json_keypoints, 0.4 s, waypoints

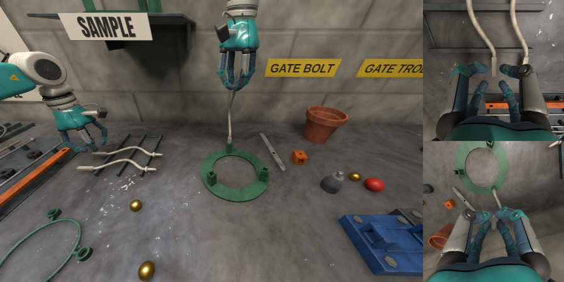R 535 -37 226, -2 -1 -100, 95 32 -2, 9, tips 0 -11 121, 11 0 121, 0 12 121, -11 0 121. L 486 391 54, -1 -5 -100, -68 -73 4, 33, tips 0 23 123, 23 0 123, 0 -23 123, -23 0 123. Base. Head 3 37. Camera 162 4 330, 80 4 -60, 5 -100 0
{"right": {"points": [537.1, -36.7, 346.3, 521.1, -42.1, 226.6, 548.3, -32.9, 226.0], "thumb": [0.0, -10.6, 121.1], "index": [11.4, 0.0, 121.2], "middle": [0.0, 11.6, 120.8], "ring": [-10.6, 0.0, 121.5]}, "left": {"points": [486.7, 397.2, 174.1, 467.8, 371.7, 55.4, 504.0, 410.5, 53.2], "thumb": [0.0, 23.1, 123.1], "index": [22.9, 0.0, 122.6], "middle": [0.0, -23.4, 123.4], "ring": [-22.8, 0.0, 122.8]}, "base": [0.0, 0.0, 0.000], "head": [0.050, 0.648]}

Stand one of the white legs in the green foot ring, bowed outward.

{"right": {"points": [538.1, -37.5, 333.4, 526.2, -41.3, 213.6, 545.2, -35.1, 213.2], "thumb": [0.0, 15.0, 100.8], "index": [-25.6, -1.0, 86.2], "middle": [1.0, -24.3, 87.9], "ring": [27.3, 0.0, 83.6]}, "left": {"points": [487.8, 397.3, 174.3, 468.7, 370.9, 55.9, 504.8, 409.3, 53.2], "thumb": [0.0, 22.5, 122.2], "index": [22.7, 0.0, 122.2], "middle": [0.0, -22.3, 122.3], "ring": [-22.7, 0.0, 122.3]}, "base": [0.3, 0.0, 0.000]}
